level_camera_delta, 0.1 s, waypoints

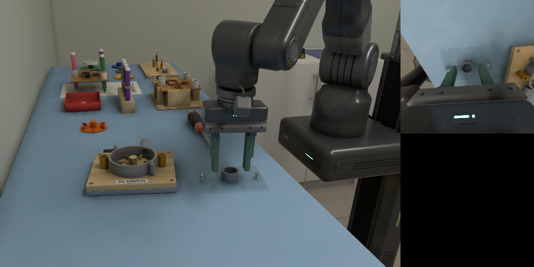R 67 317 619, 0 100 0, -99 0 -12, 50. Base. Camera 1172, 1 38 92, 100 -3 0

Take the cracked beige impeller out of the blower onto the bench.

R494465500500500500485 B500500500
